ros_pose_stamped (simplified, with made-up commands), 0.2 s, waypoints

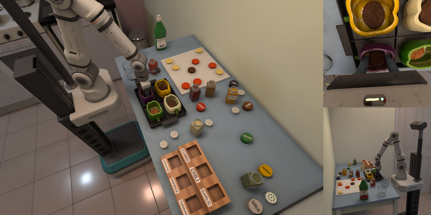R 327 -163 62, 0 0 -100, -3 -100 0, 50. Base. Camera 195 -772 787, 19 53 -83, 90 -43 -7
pose: {position: {x: 0.3273, y: -0.1628, z: 0.0621}, orientation: {x: -1.000, y: 0.015, z: 0.002, w: 0.001}}
gripper: {position: 0.0498}
base: {forward: 0.0000, left: 0.0000, turn_left: 0.000}

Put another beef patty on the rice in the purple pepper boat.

pose: {position: {x: 0.3273, y: -0.1628, z: 0.0540}, orientation: {x: -1.000, y: 0.015, z: 0.001, w: 0.001}}
gripper: {position: 0.0488}
